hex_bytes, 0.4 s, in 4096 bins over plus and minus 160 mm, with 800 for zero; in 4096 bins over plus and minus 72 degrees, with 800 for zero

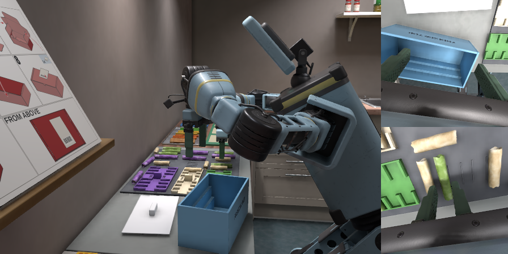R 137 452 1549, -1 100 0, 14 0 99, 25. L 17 289 1070, 0 100 1, 34 0 94, 110. Base. Camera 519, 0 21 98, 100 0 0

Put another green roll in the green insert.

7FF81093F800800800C5D800800800800800800000800800800
